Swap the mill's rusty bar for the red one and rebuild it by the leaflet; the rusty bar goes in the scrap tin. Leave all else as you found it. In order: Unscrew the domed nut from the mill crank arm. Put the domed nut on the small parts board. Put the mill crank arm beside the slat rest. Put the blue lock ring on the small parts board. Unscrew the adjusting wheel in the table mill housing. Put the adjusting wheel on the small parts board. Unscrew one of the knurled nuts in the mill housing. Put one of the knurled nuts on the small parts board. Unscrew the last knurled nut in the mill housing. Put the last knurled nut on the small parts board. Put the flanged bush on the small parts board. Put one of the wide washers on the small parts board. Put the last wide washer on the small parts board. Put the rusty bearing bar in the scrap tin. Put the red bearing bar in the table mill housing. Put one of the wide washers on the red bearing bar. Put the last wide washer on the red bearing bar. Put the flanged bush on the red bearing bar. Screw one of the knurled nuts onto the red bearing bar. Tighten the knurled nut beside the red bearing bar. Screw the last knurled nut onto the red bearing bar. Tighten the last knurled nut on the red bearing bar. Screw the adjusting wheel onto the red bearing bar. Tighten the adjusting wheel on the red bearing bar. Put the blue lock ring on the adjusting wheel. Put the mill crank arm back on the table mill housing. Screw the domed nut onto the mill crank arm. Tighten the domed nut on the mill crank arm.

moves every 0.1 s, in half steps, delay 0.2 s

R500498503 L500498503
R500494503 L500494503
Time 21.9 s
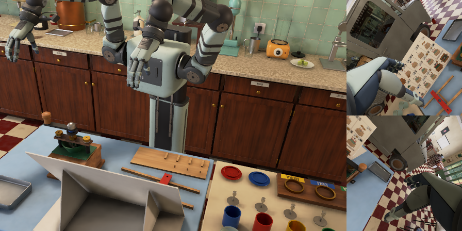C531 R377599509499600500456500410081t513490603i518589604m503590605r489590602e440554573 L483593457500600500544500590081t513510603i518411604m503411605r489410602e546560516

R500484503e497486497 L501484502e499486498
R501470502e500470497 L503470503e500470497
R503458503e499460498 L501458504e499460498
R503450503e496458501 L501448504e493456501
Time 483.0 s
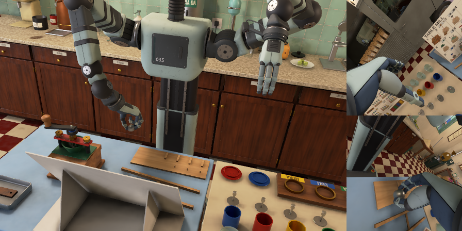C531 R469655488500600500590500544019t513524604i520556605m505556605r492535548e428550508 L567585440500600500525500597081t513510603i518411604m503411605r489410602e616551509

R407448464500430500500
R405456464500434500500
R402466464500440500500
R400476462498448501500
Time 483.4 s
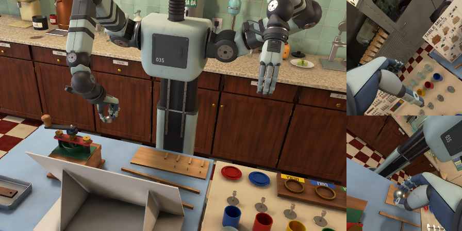C531 R450643480501600500556500583019t513524604i520556605m505556605r492536547e436545509 L567585440500600500525500597081t513510603i518411604m503411605r489410602e616551509

R406486465500458503500
R415498470501470502500e496548469
R439508479500482500500e485548473
R465518491498492501500e489536481
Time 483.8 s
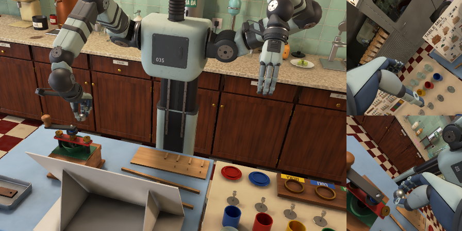C531 R429638472500600500524500597019t513524604i520556605m505556605r492536547e442548504 L568585440500600500525500597081t513510603i518411604m503411605r489410602e616551509

R485516498
R497508503
hold
hold
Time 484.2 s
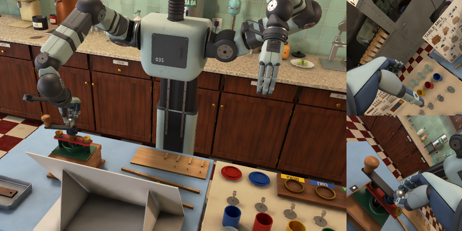C531 R422641470500600500518500598019t513524604i520556605m505556605r492536547e439556500 L567585439500600500525500597081t513510603i518411604m503411605r489410602e616551509

R498500501500498500500
hold
hold
R498498504
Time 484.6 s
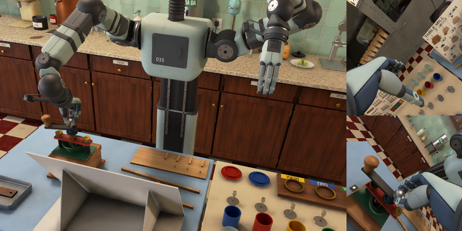C531 R422642470500600500517500599019t513524604i520556605m505556605r492536547e440556500 L567585440500600500525500597081t513510603i518411604m503411605r489410602e616551509

hold
hold
R497500503
R497502503
R497506503
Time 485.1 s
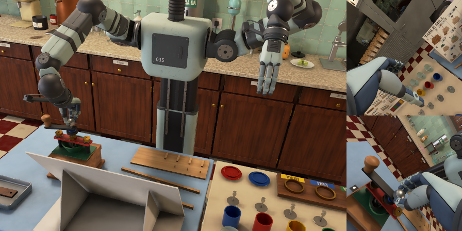C531 R422641470500600500517500599019t513524604i520556605m505556605r492536547e440556500 L567585440500600500525500597081t513510603i518411604m503411605r489410602e616551509

R500508503
R500506503
hold
hold
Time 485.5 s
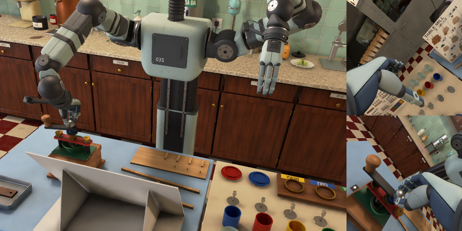C531 R422643470500600500517500599019t513524604i520556605m505556605r492536547e440557500 L567585440500600500525500597081t513510603i518411604m503411605r489410602e616551509

hold
R498504504
R498510504500504500500
R500508503500516500500
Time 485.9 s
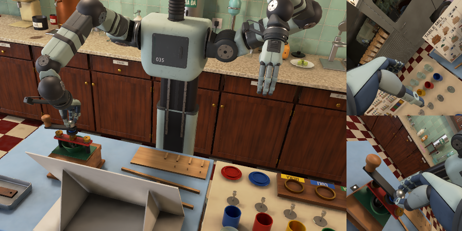C531 R422643470500600500517500599019t513524604i520556605m505556605r492536547e440557500 L567585440500600500525500597081t513510603i518411604m503411605r489410602e616551509

R497502503500534500500
R497502503500566500500
R498502504500594500500
R498502504499606498500
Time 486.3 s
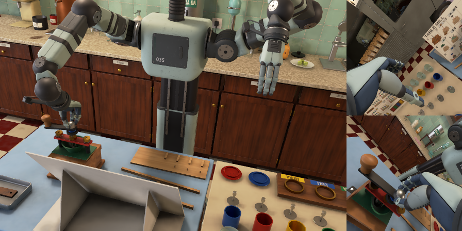C531 R422644470499600500536500593019t512524604i520556605m505556605r492536547e435558501 L568585440500600500525500597081t513510603i518411604m503411605r489410602e616551509

R500502503500608500500
R501502502500608500500
R501502502500608500500
R503502503500610500500
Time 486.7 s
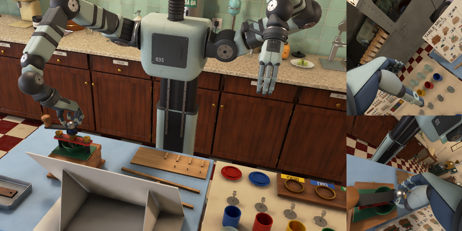C531 R422644470500600500595500531019t512524604i520556605m505555605r492536547e412555516 L567585440500600500525500597081t513510603i518411604m503411605r489410602e616551509

R503502503500610500500
R504502502500608500500
R504502502501608502500
R504502502501610502500
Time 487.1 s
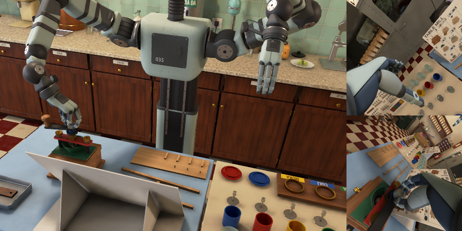C531 R422644470500600500592500461019t512524604i520555605m505555605r492536547e404551528 L567585440500600500525500597081t513510603i518411604m503411605r489410602e616551509

R504502502501610502500t504515496m500495499r500501500
R501502502500608500500
R501502502500606503500
R501502502500600503500e555470454
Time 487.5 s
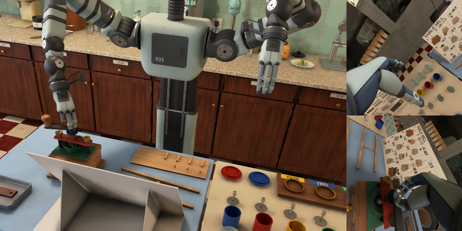C531 R422644470501600501525500403019t512523604i520555605m505555605r492536547e403544539 L567585440500600500525500597081t513510603i518411604m503411605r489410602e616551509

R501502502500592503500
R500502503500588500500
R500502503501586502500
R498502501500588503500
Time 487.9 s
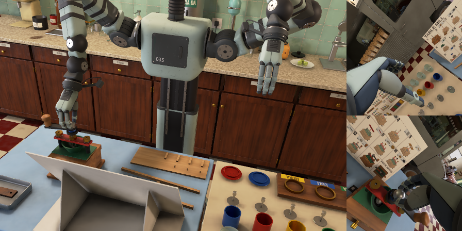C531 R422644470501600500456501410019t513523604i520555605m505554605r492537547e419537527 L567585440500600500525500597081t513510603i518411604m503411605r489410602e616551509

R498502501500596503500
R497502500500604503500
R494502500500608503500
R494500500500610503500e537546451
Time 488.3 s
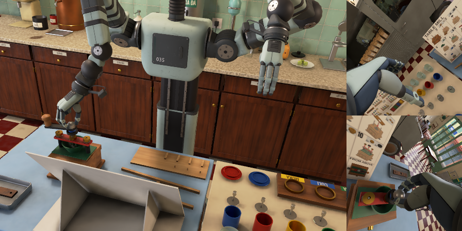C531 R422644470501600500412500452019t513523605i520555605m505554605r492537547e435537516 L568585440500600500525500597081t513510603i518411604m503411605r489410602e616551509

R494502500501610502500
R494502500501608502500
R494500500500608503500
R493500501500610503500e511562461
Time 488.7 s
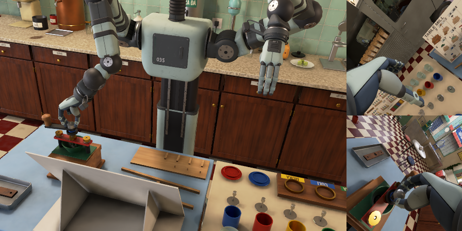C531 R423644470501600500409500540019t512523605i520554605m505554605r492537547e445548504 L568585440500600500525500597081t513510603i518411604m503411605r489410602e616551509

R493500501500610503500t506516495e516558467
R494500502500608503500
R494500502500608503500e490554480
R494502502498610501500e467540489
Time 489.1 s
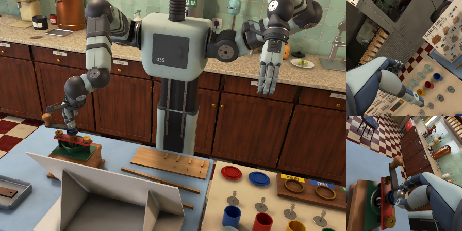C531 R423645470500600500458500591019t511523604i520554605m505555605r492537547e446557498 L568585440500600500525500597081t513510603i518411604m503411605r489410602e616551509

R494502502498608501500e440530502
R494502502498600501500t506514496i498491497m500493497e420518515
R494502502500564500500
R495502504500524500500
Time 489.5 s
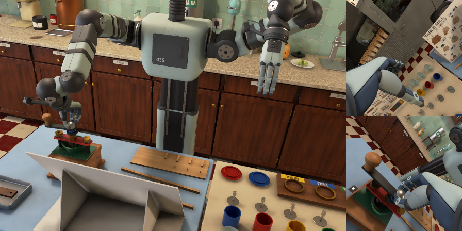C531 R423645470500600500536500593019t512524604i520556605m505556605r492537547e439565496 L568585440500600500525500597081t513510603i518411604m503411605r489410602e616551509

R495500504
hold
Rt503511497i499493498m500495498
R494502502500498500500t501504499i500497499m500498499
